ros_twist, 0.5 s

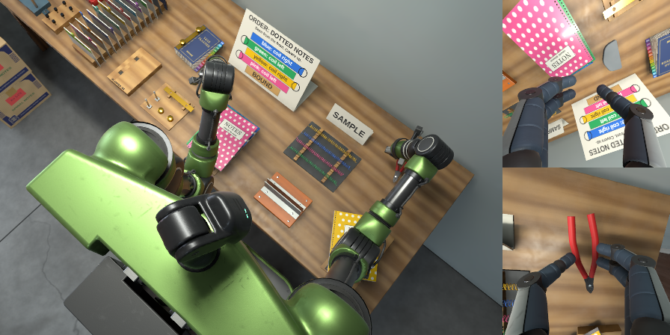R 702 -178 76, 30 -12 -95, 19 -97 18, 29, tips 0 -24 144, 12 23 145, -12 22 146. L 463 383 212, 13 4 -99, 57 81 11, 30, tips 0 24 146, 12 -23 146, -12 -23 147. Base. Camera 14 -131 1336, 26 23 -94, 65 -76 -1

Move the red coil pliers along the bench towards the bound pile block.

right_twist: {linear: {x: -0.023, y: -0.012, z: 0.012}, angular: {x: -0.36, y: -0.45, z: 0.93}}
right_gripper: {position: 0.015}
right_thumb: {thumb_x: 0.000, thumb_y: 0.000, thumb_z: 0.000}
right_index: {index_x: 0.000, index_y: 0.000, index_z: 0.000}
right_middle: {middle_x: 0.000, middle_y: 0.000, middle_z: 0.000}
left_twist: {linear: {x: 0.000, y: 0.000, z: 0.000}, angular: {x: 0.00, y: 0.00, z: 0.00}}
left_gripper: {position: 0.031}
left_thumb: {thumb_x: 0.000, thumb_y: 0.000, thumb_z: 0.000}
left_index: {index_x: 0.000, index_y: 0.000, index_z: 0.000}
left_middle: {middle_x: 0.000, middle_y: 0.000, middle_z: 0.000}
cmd_vel: {linear: {x: 0.000, y: 0.000}, angular: {z: 0.000}}
